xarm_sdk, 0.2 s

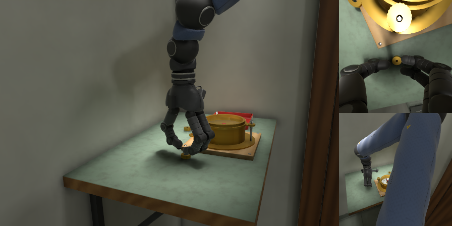R 628 136 24, 0 0 -100, -92 -40 0, 23, tips 0 -24 158, 15 22 160, -15 22 160. Base. Camera 41 374 279, 92 -31 -23, -33 -94 -3
arm.set_servo_cartesian([628.3, 136.1, 24.2, 180.0, 0.1, -66.6])
arm.set_gripper_position(131)
arm.move_thumb(0.0, -23.6, 158.2)
arm.move_index(15.2, 22.3, 159.7)
arm.move_middle(-15.2, 22.4, 160.0)
base.move(0.0, 0.0, 0.0)

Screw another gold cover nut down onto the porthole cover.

arm.set_servo_cartesian([628.3, 135.5, 12.0, 179.9, 0.1, -66.6])
arm.move_thumb(0.0, -23.9, 158.4)
arm.move_index(15.2, 21.7, 159.3)
arm.move_middle(-15.2, 22.7, 160.2)
base.move(0.0, -0.1, 0.0)
